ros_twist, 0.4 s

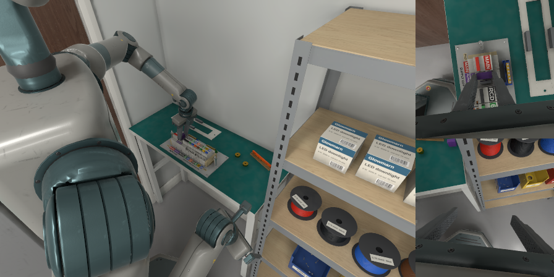R 371 -162 133, 46 12 -88, 3 -99 -12, 128. L 439 476 83, -9 26 -96, 94 34 1, 35. Base. Camera 122 -442 883, 34 67 -66, 87 -49 -5

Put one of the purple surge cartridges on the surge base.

right_twist: {linear: {x: -0.001, y: -0.001, z: 0.000}, angular: {x: 0.00, y: 0.00, z: 0.00}}
right_gripper: {position: 0.128}
left_twist: {linear: {x: -0.001, y: -0.001, z: 0.005}, angular: {x: -0.01, y: 0.00, z: -0.02}}
left_gripper: {position: 0.023}
cmd_vel: {linear: {x: 0.000, y: 0.000}, angular: {z: 0.000}}
